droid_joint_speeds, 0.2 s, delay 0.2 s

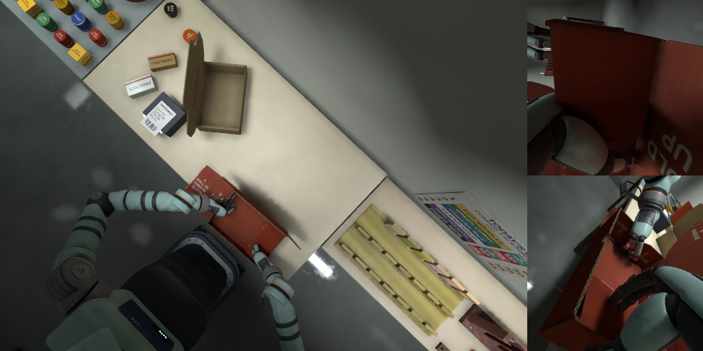R joints 45 53 -44 113 95 -72 -6, 440 -119 852, 8 -2 -100, 18 98 0, 49, tips 13 9 105, 18 70 105, 3 72 105. L joints 28 39 -35 109 62 -54 -43, 492 106 796, 61 -3 -79, 0 100 -3, 0, tips 13 -28 105, 16 -39 104, 4 -40 103. Torso joints 228. Base. Camera 589 11 2084, 5 6 -100, 70 -71 0

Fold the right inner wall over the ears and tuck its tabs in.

[0.07, -0.11, -0.13, -0.04, -0.22, -0.09, -0.04, 0.57, 0.000, -0.028, 0.000, -0.001, -0.018, 0.001, 0.000, 0.005, 0.001, 0.00, 0.00, 0.00, 0.00, 0.00, 0.00, 0.00, 0.99, 0.000, 0.000, 0.000, 0.000, 0.000, 0.000, 0.000, 0.000, 0.000, 0.000, 0.000, 0.000, 0.00]
